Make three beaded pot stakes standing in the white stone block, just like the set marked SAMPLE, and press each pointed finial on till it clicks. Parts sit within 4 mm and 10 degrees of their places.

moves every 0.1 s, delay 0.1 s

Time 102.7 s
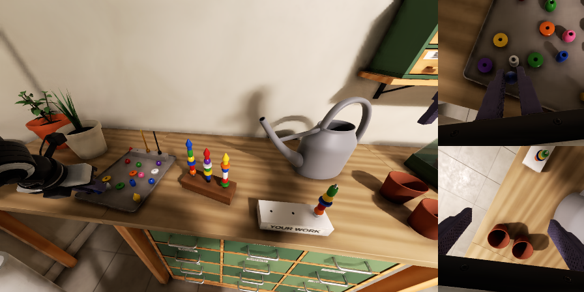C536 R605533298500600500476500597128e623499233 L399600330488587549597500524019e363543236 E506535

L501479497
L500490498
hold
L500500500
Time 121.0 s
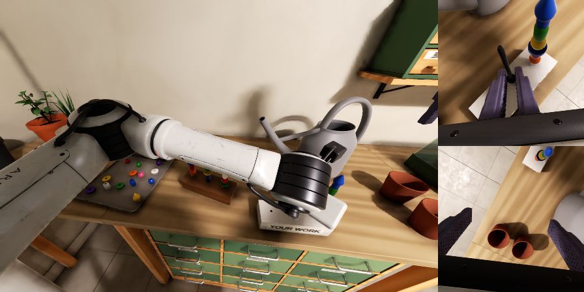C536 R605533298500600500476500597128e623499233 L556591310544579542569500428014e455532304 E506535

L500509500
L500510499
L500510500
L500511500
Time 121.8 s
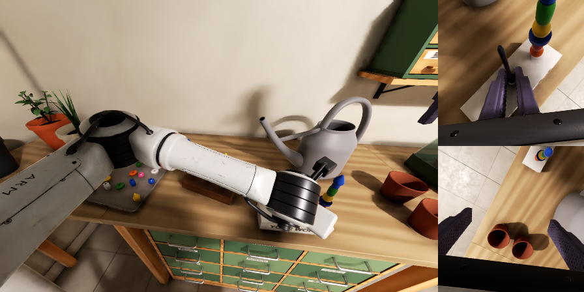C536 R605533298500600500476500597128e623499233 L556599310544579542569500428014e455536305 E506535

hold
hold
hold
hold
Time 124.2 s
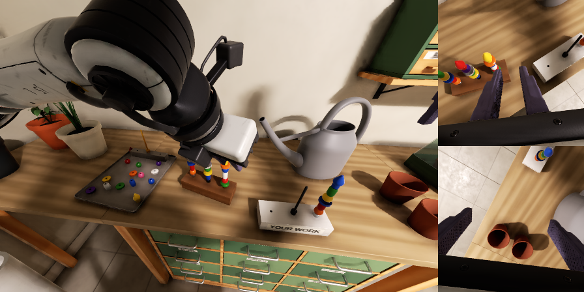C536 R605533298500600500476500597128e623499233 L505557314530581550586499449028e413515296 E506535

L440495520498490502500
L440501520498490501500
L440505520499490501500
L441512519499490501500e463518470
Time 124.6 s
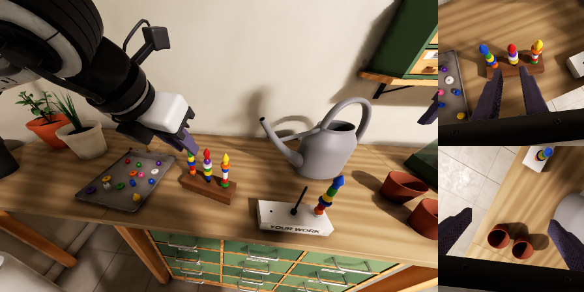C536 R605533298500600500476500597128e623499233 L479554322522583552593499462028e393521287 E506535

L443517519498490501500e467517469
L446524518498490501500
L449531516499490501500
L452537515499490501500
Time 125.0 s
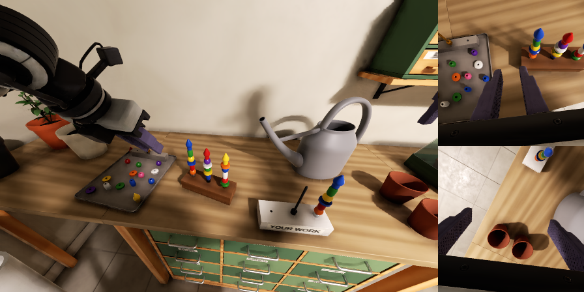C536 R605533298500600500476500597128e623499233 L454561331513584552597499476028e378530273 E506535

L456541514498490501500
L459544513498490501500
L462545512499490501500
L467541510499492500500
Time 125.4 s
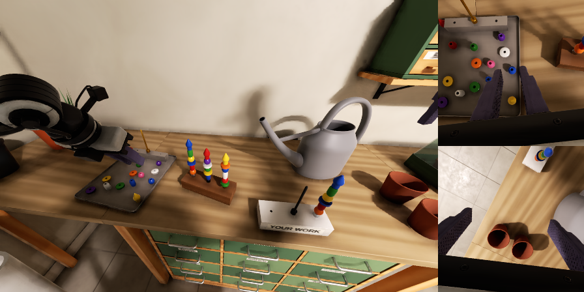C536 R605533298500600500476500597128e623499233 L434579337505586551600500491028e370538261 E506535

L472535508500493500500
L479525506500495500500
L487516503500497500500
L494508501
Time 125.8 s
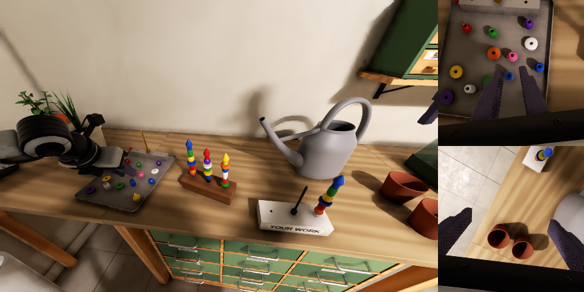C536 R605533298500600500476500597128e623499233 L421595341500586550600500502028e367542255 E506535

hold
hold
hold
L501507505
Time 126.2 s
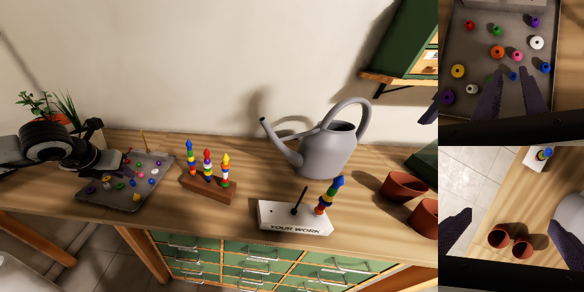C536 R605533298500600500476500597128e623499233 L420597341499586550600500503028e367542254 E506535

L501515508
L501522506
L501523502
L500519500500500500500
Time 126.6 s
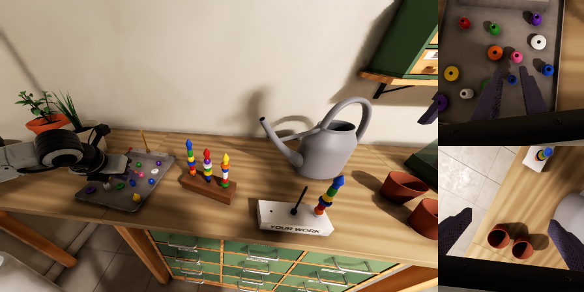C536 R605533298500600500476500597128e623499233 L420604343499586550600500503028e368543256 E506535

L500513500
L500506500
hold
L500500500
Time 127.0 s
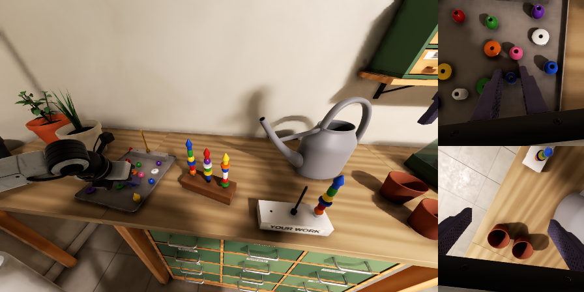C536 R605533298500600500476500597128e623499233 L420609343499587550600500503028e368545257 E506535

L500500500500500500471
hold
hold
hold
hold
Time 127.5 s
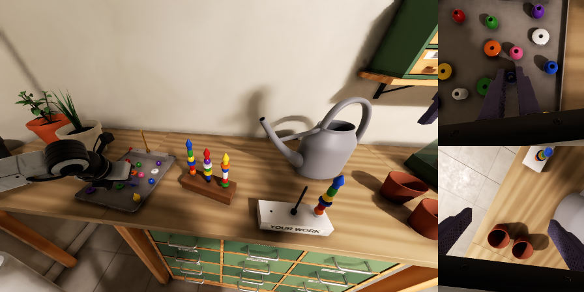C536 R605533298500600500476500597128e623499233 L420609343499587550600500503016e368545256 E506535

hold
L500498500
L500490500
L500481500
L500472498e499492500
L500466496e499491500
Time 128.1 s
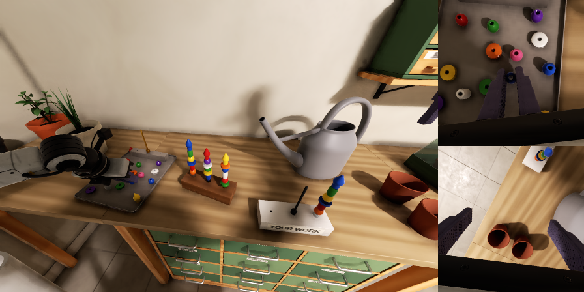C536 R605533298500600500476500597128e623499233 L420605343499586550600500503016e368544256 E506535

L500470495e500494499
L501480496e501496499
L501490498
hold
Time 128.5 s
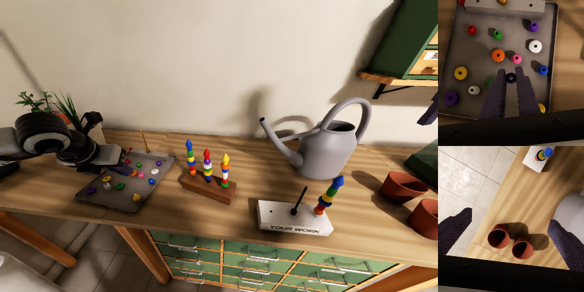C536 R605534298500600500476500597128e623500233 L420593341499587550600500503016e367541255 E506535

L500500500
hold
L501499500
L505494499500501500500
L512487497500503500500
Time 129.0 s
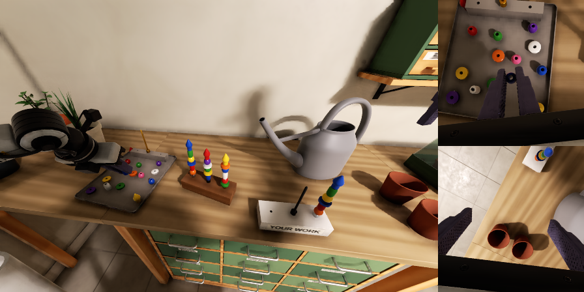C536 R605534298500600500476500597128e623500233 L421591341499587550600500503016e367541255 E506535

L521478494500506500500
L529469493500508500500
L535462491500509500500
L540459489499510500500e513483524
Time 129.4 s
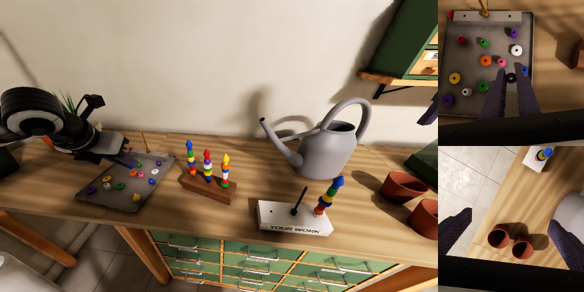C536 R605534298500600500476500597128e623500233 L431580338504586550600500493016e369539260 E506535

L544460488499511500500
L546463488500511500500
L549469487500512500500
L552473486500512500500
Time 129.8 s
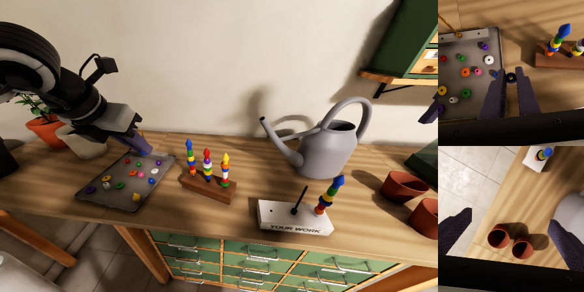C536 R605533298500600500476500597128e623499233 L451562333512587549597500477016e376531271 E506535

L555479485500511500500
L557484485500511500500
L558490484500512499500e535482525
L558495484500512499500e536483522
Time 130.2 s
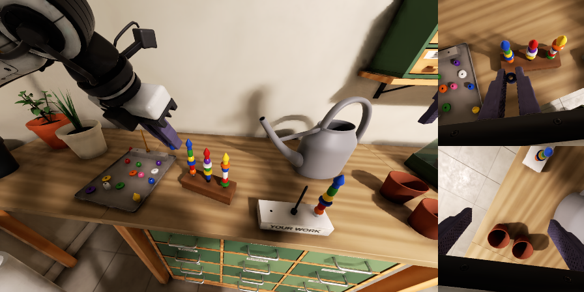C536 R605533298500600500476500597128e623499233 L475554326519587546592501460016e391522285 E506535

L558499484500511499500
L559503484500511499500
L559505483500511499500
L558507483500511499500
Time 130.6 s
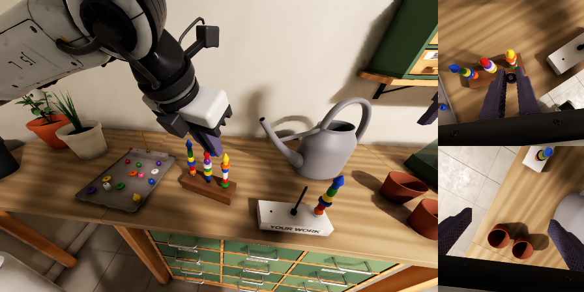C536 R605533298500600500476500597128e623499233 L501554319527587542583501445016e409517295 E506535

L557510484500511499500
L557513484500511499500
L557516484500511499500
L555517484501511499500
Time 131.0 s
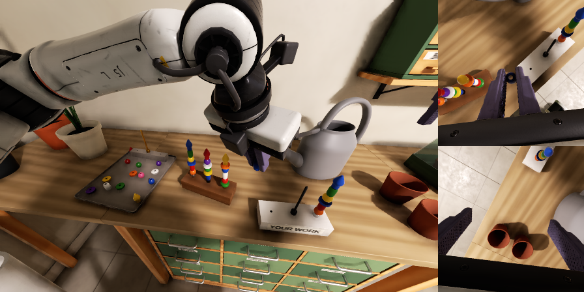C536 R605533298500600500476500597128e623499233 L527559312533587536573500432016e430516301 E506535

L548516486501510499500
L540515489500508499500e530505500
L528511493500506499500
L517507496500504499500
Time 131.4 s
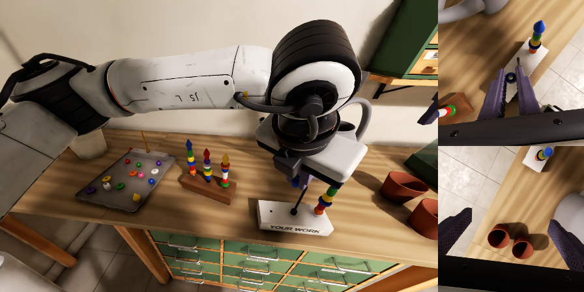C536 R605533298500600500476500597128e623499233 L547566306538587531563500423016e448518302 E506535

L508503498500502499500
hold
hold
hold
hold
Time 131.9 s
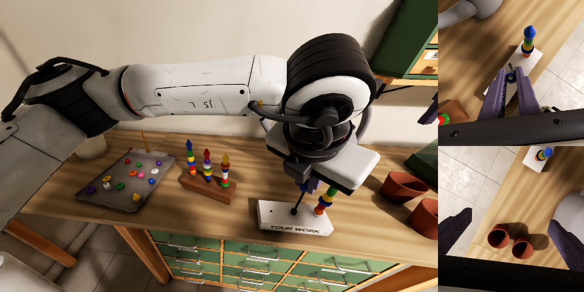C536 R605533298500600500476500597128e623499233 L550567305540587531561500421016e451519302 E506535

L506501505
L512502510
L513502511
L511502509
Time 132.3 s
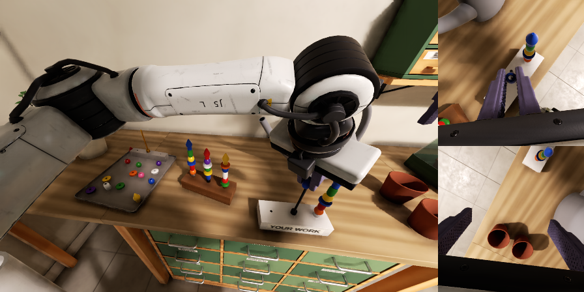C536 R605533298500600500476500597128e623499233 L553568308539587530561500421016e453519302 E506535

L507503506
L503505502
L500506500
L499508500
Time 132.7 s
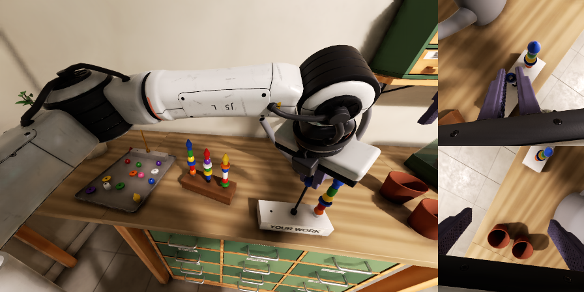C536 R605533298500600500476500597128e623499233 L556570310540587530561500421016e456520302 E506535

L500512500
L500517500
L500523499
L500527500
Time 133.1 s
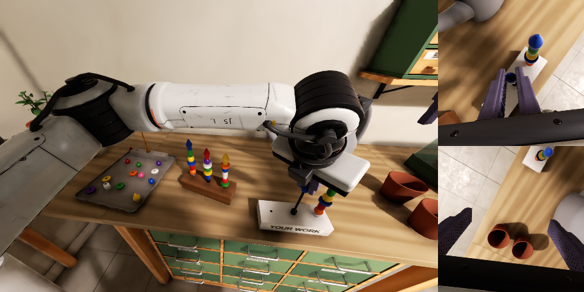C536 R605533298500600500476500597128e623499233 L556576310540587531561500421016e455523303 E506535

L500531500
L500530500
L500528500
L500525500
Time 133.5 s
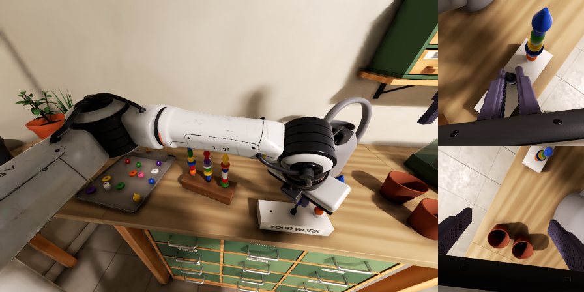C536 R605533298500600500476500597128e623499233 L556589310540587531561500421016e455529304 E506535

L501518499
L500511499500500500514
L500505500
hold
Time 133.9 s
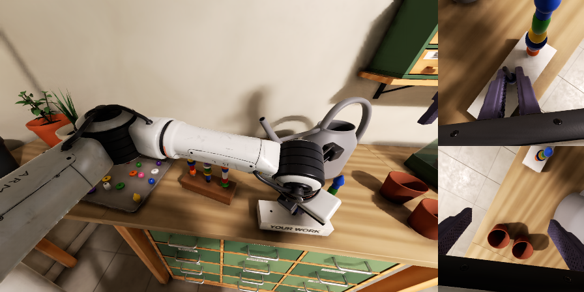C536 R605533298500600500476500597128e623499233 L556596310540587531561500421016e456534304 E506535

hold
hold
hold
hold
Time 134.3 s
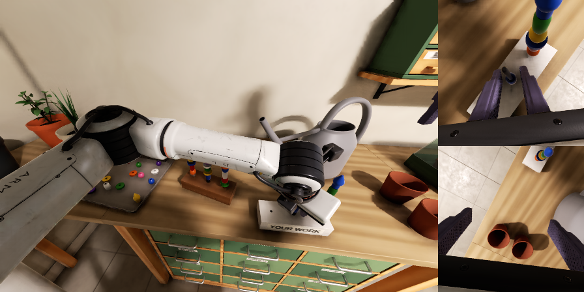C536 R605533298500600500476500597128e623499233 L556596310540587531561500421030e456534304 E506535

hold
hold
hold
L494495496
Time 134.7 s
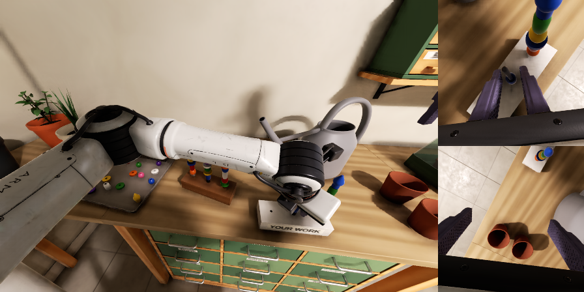C536 R605533298500600500476500597128e623499233 L556596310540587531561500421030e456534304 E506535

L489488492
L483481487
L477476485
L470472489500498500500
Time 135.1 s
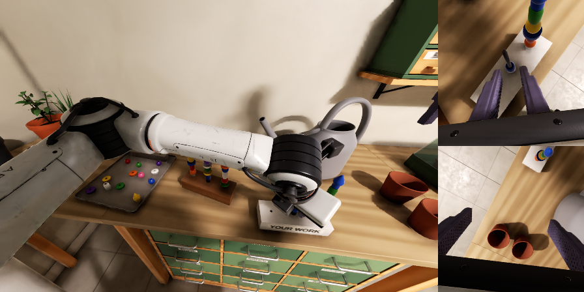C536 R605533298500600500476500597128e623499233 L550590305540586531561500421030e452531305 E506535

L465469495500495500500
L459467504500492500500e465478496
L454466512501490500509
L452465515501489500500
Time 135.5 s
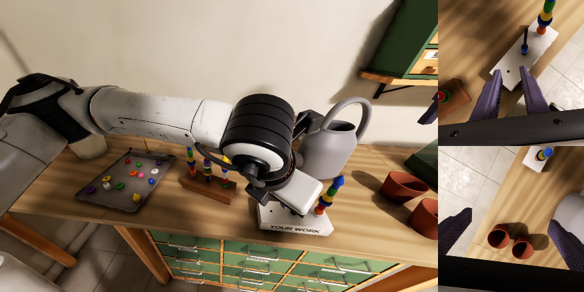C536 R605533298500600500476500597128e623499233 L534576305538586535568500427030e439523304 E506535

L451466516500489500500
L449469517500489500500
L447472517501489500500
L445477517501489500500
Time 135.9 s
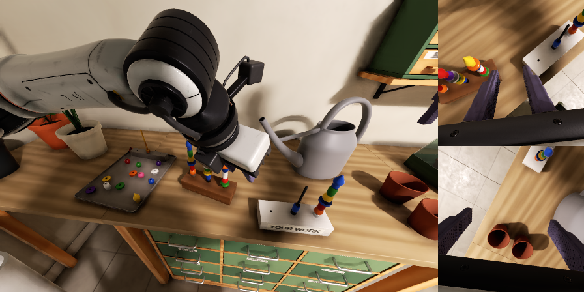C536 R605533298500600500476500597128e623499233 L512562312533585542579500439039e420517299 E506535

L444482518501488500500
L443487519501488500500
L441491519501488500500e457507474
L440496519501489500500e458509470
